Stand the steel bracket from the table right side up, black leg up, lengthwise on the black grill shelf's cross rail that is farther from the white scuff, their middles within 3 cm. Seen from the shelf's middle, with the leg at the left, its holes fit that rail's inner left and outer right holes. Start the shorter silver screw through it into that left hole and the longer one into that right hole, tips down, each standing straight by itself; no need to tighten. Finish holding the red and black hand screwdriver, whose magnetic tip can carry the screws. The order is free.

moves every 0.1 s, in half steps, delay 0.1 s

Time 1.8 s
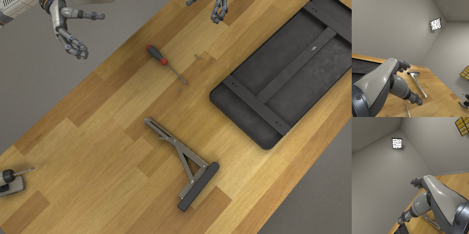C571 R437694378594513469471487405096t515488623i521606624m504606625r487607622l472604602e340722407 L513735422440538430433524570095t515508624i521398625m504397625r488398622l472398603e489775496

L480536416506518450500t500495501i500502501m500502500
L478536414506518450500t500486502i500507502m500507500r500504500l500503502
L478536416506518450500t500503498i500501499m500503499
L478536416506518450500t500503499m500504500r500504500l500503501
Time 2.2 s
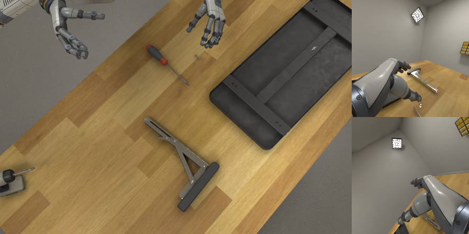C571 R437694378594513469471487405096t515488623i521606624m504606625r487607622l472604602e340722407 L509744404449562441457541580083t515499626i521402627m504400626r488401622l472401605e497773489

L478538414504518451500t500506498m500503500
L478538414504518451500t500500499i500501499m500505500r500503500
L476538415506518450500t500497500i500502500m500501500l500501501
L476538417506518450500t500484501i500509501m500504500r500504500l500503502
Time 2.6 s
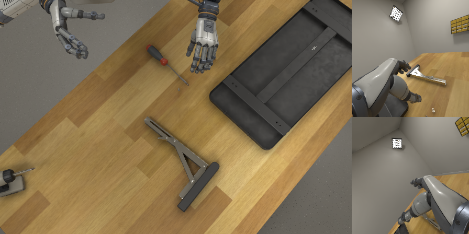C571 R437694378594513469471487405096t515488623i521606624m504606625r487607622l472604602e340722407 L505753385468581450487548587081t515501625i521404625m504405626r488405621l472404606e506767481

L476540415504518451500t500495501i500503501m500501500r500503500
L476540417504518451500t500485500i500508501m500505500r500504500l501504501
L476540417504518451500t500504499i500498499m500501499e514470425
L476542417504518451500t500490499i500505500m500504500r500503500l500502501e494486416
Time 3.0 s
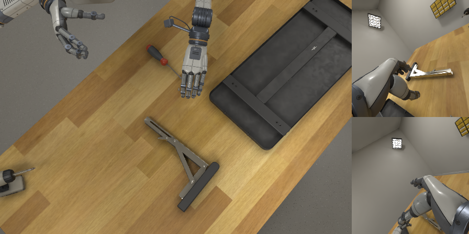C571 R437694378594513469471487405096t515488623i521606624m504606625r487607622l472604602e340722407 L500762367494590458518543589067t515491626i521410626m504408626r488409621l472408608e514758468

L476542417504520451500t500506499i500499499m500504500l500501501e479496412
L476542417506520450500t500498499i500501500m500503500r500504500l500503501
L476542417506518450500t501488498i500508499m500506499
L474542417504518451500t500501500i500503500m500504500r500504500l500504500
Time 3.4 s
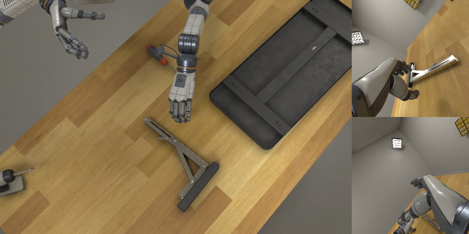C571 R437694378594513469471487405096t515488623i521606624m504606625r487607622l472604602e341722407 L496772347525589462547524585061t515488624i521412626m504412625r488413621l473411609e508756445

L474544415504520451500i500503499
L477540423505520455500i500499500
L484526452503512469500t500503500
hold
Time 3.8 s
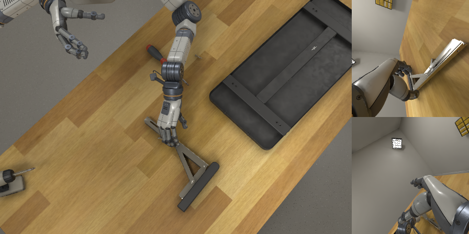C571 R437694378594513469471487405096t515488623i521606624m504606625r487607622l472604602e341722407 L492780332547579460562503578057t515489625i521417625m504416625r488416621l473414609e499754432

hold
hold
hold
hold
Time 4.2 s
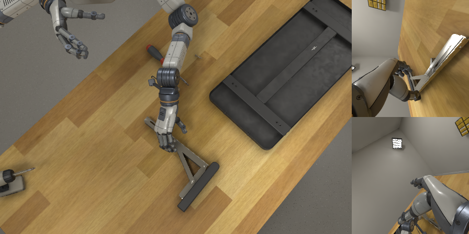C571 R437694378594513469471487405096t515488623i521606624m504606625r487607622l472604602e340722407 L492781330550576460563499577058t515489625i521417625m504416625r488416621l472414609e498754430

L505526493t500496500i500502500m500501500r500503500l500503500
L508552489t501486499i500507500m500504500r500505500l500505500
L507558491t500496500i500505500m500505500
L505548493t500493499i500504499m500503499
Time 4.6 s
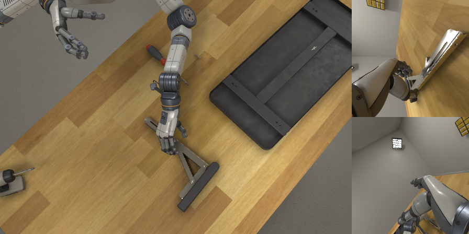C571 R437694378594513469471487405096t515488623i521606624m504606625r487607622l472604602e340722407 L493788328550577460563499577047t516482624i521421625m504418625r488419621l472418609e496756430

L503540495t499504500i500500499m500502500
L502532498i500499500
L500518500
hold
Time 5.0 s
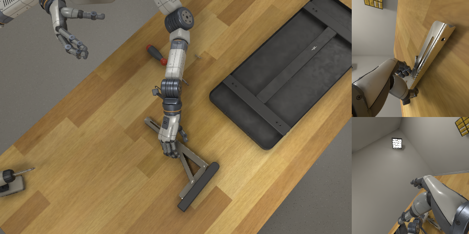C571 R437694378594513469471487405096t515488623i521606624m504606625r487607622l472604602e340722407 L493796327550577460563499577047t515484624i521422625m504421625r488421621l472419609e494758430

hold
Lt500494500i500506500m500506500r500506500l500507500
Lt500488500i500512500m500512500r500512500l500513500
Li500512500m500512500r500512500l500512500
Lt500490500i500512500m500499500r500498500l500512500
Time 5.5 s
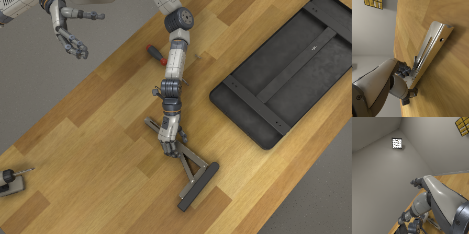C571 R437694378594513469471487405096t515488623i521606624m504606625r487607622l472604602e340722407 L493796327550576459564500577038t515479624i521427625m504426626r488424622l472426609e494758430

R500500500 Lt500500499i500504500m500501499r500501499l500504500
Lt502484496i500505498m500505498r500504499
Lt503471489i499511495m500513496r500506499
Lt505460482i499517492m500514495r501507498
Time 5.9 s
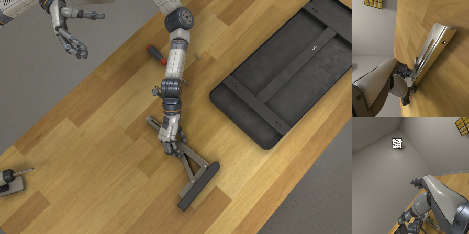C571 R437694378594513469471487405096t515488623i521606624m504606625r487607622l472604602e340722407 L493796328550576459564499577027t515475624i521437625m504429625r487426622l472435609e494758430

Lt505462482i500513495r501507498
Lt505462482i500515494m500515495l500502500
Li500517493r501507499
Lm500516495l500502500
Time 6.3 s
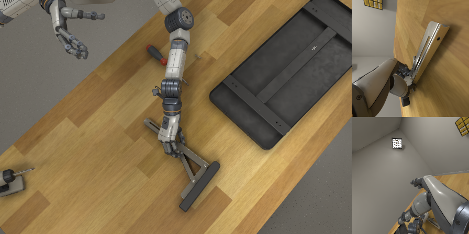C571 R437694378594513469471487405096t515488623i521606624m504606625r487607622l472604602e340722407 L493796328550576459564499577018t515469623i521440623m505431626r487424622l472435609e494758430

hold
L496498503
L481496519
L464496540
L456494550
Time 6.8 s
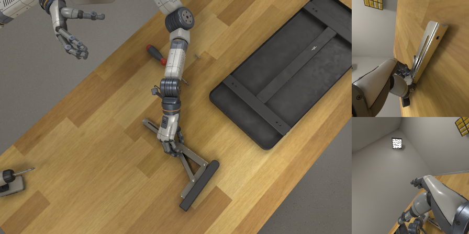C571 R437694378594513469471487405096t515488623i521606624m504606625r487607622l472604602e340722407 L491796329550577459564499577018t516468623i521439624m505432626r487424622l472437609e495759432

L452496551t503466483i499520491r500507498
L448496553
L443498560
L441498562
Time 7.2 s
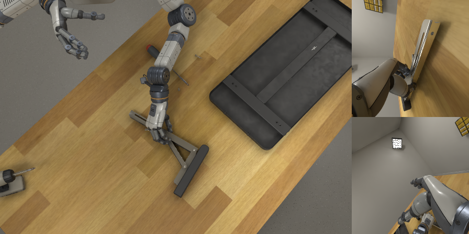C571 R437694378594513469471487405096t515488623i521606624m504606625r487607622l472604602e340722407 L481796340550577460563499577017t517467623i520439624m505432626r487426621l472437609e497764439

L441498562
L441498562i500522490m499515493r501505500
L441498560
L444498556t501467484i499522490r501504500
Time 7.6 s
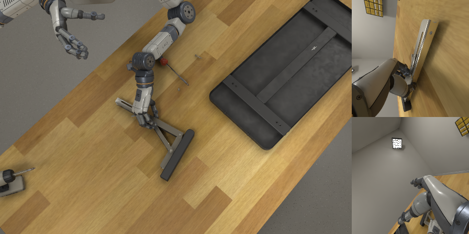C571 R437694378594513469471487405096t515488623i521606624m504606625r487607622l472604602e340722407 L467796356550576459563500578017t518467623i522439624m506432627r487431621l472437609e495771448

L448500553i497519492r500504499
L454500550
L459502543t500474489i499515494m499512495r500502500
L476500526t501492497i501505498m501504498r500499500
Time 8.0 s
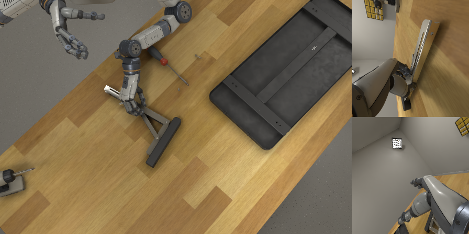C571 R437694378594513469471487405096t515488623i521606624m504606625r487607622l472604602e340722407 L457796366550576459563500577016t516466623i520438625m505432627r488435620l472437609e493774451

L491500510t502502500i501499500m501499500r500497501l500499500
Lt501504500i501497500m501497500r500495501l500496500
Lt501506500i502495500m501496499r500493501l500494500
Lt499518501i502482500m500487498r501488501l501486500
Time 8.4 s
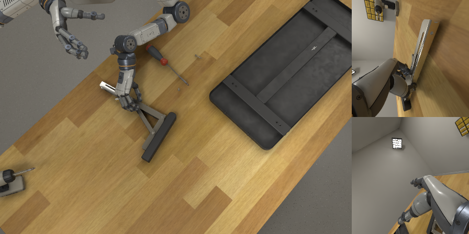C571 R437694378594513469471487405096t515488623i521606624m504606625r487607622l472604602e340722407 L454796369550576459563500578020t517469623i521437624m506430627r488433621l472436609e491775452

Lt498515502i501480501m499487498r501487501l500487500
Li499486500m498493499r500485500l500489500
Li498497501m498501500r499494500
Lt499501500i499502500r499502500l500497500
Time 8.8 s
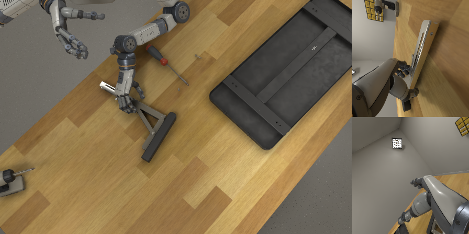C571 R437694378594513469471487405096t515488623i521606624m504606625r487607622l472604602e340722407 L454796369550576459563500577052t516485624i522418625m505417625r488418622l472421609e491775452

hold
Li500502500m500501500
hold
hold
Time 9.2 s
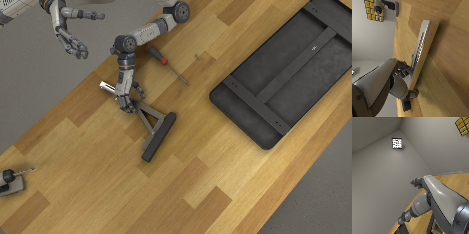C571 R437694378594513469471487405096t515488623i521606624m504606625r487607622l472604602e340722407 L454796369550576459563500577050t515485624i521420625m504420625r487419622l472418609e491775452

L501456496t500506500i500494500m500494500r500494500l501497500
L502414489500498502500l500494500
L504416465499486508500t500508500i500492500m500493500r500493500l501495500
L510438438496470515500l500496500
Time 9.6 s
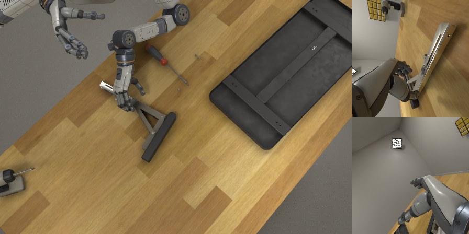C571 R437694378594513469471487405096t515488623i521606624m504606625r487607622l472604602e340722407 L454784367550577460562501579060t515490624i521415625m504415625r487414622l472413609e491773448

L515456417497458519500t500505500i500495500m500495500r500496500l501498499
L518464402496452523500t500505500i500496500m500495500r500495500l500495498
L519468395496450523500i500496500
L521470397496452523500t500505500i500496500m500496500r500496500l499494498
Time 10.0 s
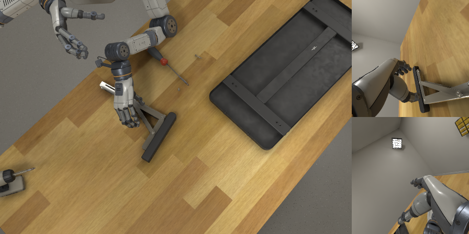C571 R437694378594513469471487405096t515488623i521606624m504606625r487607622l472604602e340722407 L458775349548584475532510594072t515497624i521409625m504409625r487409622l473409608e479769432

L520470399494452523500e460432430
L521474405494450523500t500503500i500497500m500497500r500497500l500497499e475414433
L525486429493450521500t500502500e474428452
L525500455494452523500
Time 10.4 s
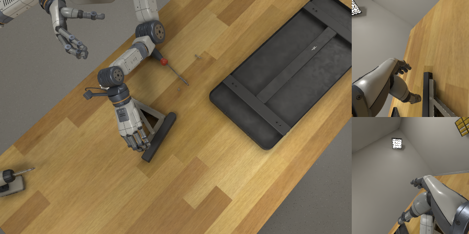C571 R437694378594513469471487405096t515488623i521606624m504606625r487607622l472604602e340722407 L462769327538592491488515598081t515501624i521405625m504405625r487405622l472403606e468751414

L521510478494452523500
L519516493494450523500
L519524505494450523500
L519528515496450523500
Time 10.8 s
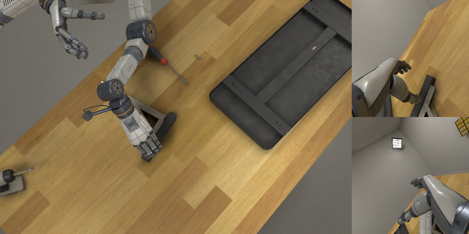C571 R437694378594513469471487405096t515488623i521606624m504606625r487607622l472604602e340722407 L466772325525597498455514588082t515502624i521405625m504405625r487404622l472403606e463746411

L520530521496452523500
L520530521496452523500
L520534523498450523500
L518530521497454521500
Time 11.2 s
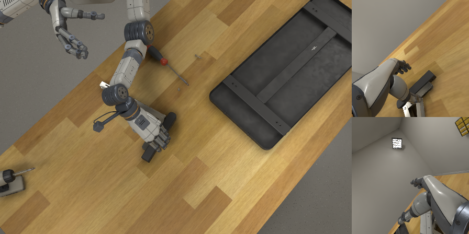C571 R437694378594513469471487405096t515488623i521606624m504606625r487607622l472604602e340722407 L469779330508600501424505564082t515502624i521405625m504405625r487404622l472403606e461746411

L510518513498472512500
hold
hold
L500498500
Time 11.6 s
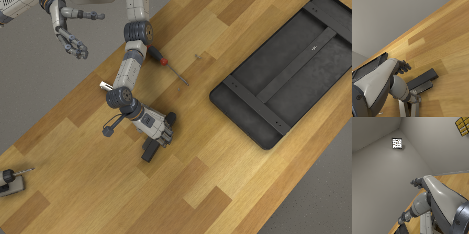C571 R437694378594513469471487405096t515488623i521606624m504606625r487607622l472604602e340722407 L471782332500600500413500550082t515502624i521405625m504405625r487404622l472403606e461746411

hold
L500506500t500499500r500502500l500502501
L498536502t500493501i500503500m500502500
L497568505t500499500i499500500m500501500
L497570505t500493501i500504501m500502500
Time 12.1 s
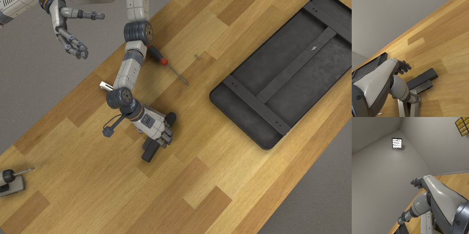C571 R437694378594513469471487405096t515488623i521606624m504606625r487607622l472604602e340722407 L470785332500600500413500550080t515500625i521405625m504405625r487406622l472405607e461747412

L498552502t500502500i500501500
L500528500i500501500
Lt500503499
hold
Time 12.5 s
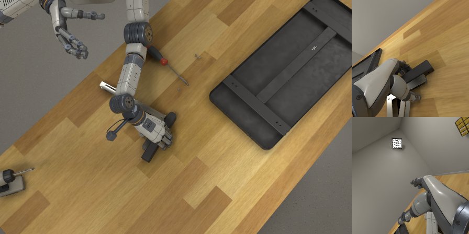C571 R437694378594513469471487405096t515488623i521606624m504606625r487607622l472604602e340722407 L470797333500600500414500550076t515499625i521408626m504407625r487406622l472405607e460751413

Lt500497500i500505500m500506500r500505500l500505502
Lt500488500i500510500m500512500r500511500l500511502
Lt500488500i500510500m500512500r500511500l500511502
Lt500490500i500510500m500512500r500511500l500512500
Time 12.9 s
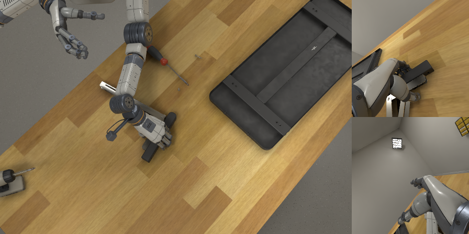C571 R437694378594513469471487405096t515488623i521606624m504606625r487607622l472604602e340722407 L470797333500600500414500550059t515490625i521416626m504417625r487416622l473416610e460751413

Lt500490500i500511500m500512500r500512500l500511500
Lt500490500i500512500m500512500r500512500l500510500
Lt500495500i500511500m500498500r500511499l500498500
Lt501484497i500506498m500502498r500503499l500499500
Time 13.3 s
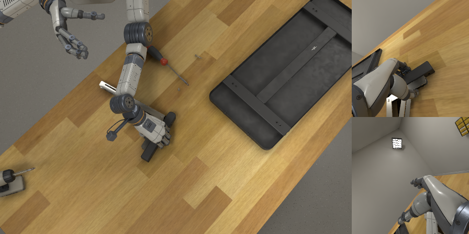C571 R437694378594513469471487405096t515488623i521606624m504606625r487607622l472604602e340722407 L470797333500600500414500550046t515487625i521426626m504425626r487426622l472425610e460751413

Lt503466491i500513496m500506497r501505499l500501500
Lt504454483i499520493m500512496r501507498l500501500
L500502500t504457485i499521494r501507498l500501500
Lt504457484i499526493m500516496r501508498l500502500
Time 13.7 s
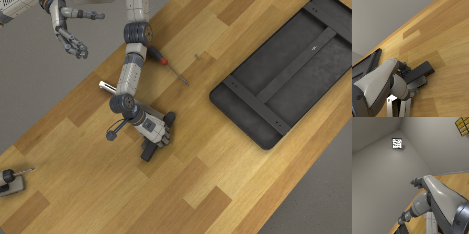C571 R437694378594513469471487405096t515488623i521606624m504606625r487607622l472604602e340722407 L470797333500600500414499551041t515481624i521425625m504424625r487424622l472424610e460751413

hold
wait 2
R493508495502498498500r500497500l500498501 L503486506487498506500
R487516492t500508502i500496501m500498500r500494500l500496502 L508470511474498514500
R483518495502498498500t500504501m500495500r500495500l500497502 L511458514468498517500e549552541
